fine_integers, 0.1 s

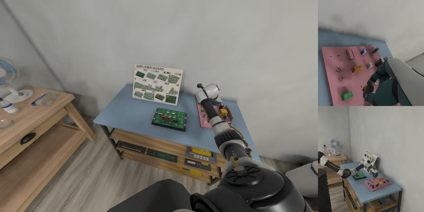R 445 -658 78, 0 0 -100, 12 -99 0, 5, tips 15 32 124, 16 59 125, 7 45 63, -10 42 56, -22 42 51. Base. Head -26 41. Camera 84 -43 636, 65 -32 -68, -44 -90 1
44497,-65781,7797,-31332,-1808,25,521,1503,3161,12422,1579,5865,12522,678,4499,6314,-990,4163,5618,-2193,4170,5098,0,0,0,-4504,7201

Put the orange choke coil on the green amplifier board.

46029,-60737,8369,-31039,-4638,18,0,1584,4482,12029,1762,4665,12120,672,4448,6358,-991,4356,5534,-2131,4095,5154,-7,-14,-3,-4476,7213
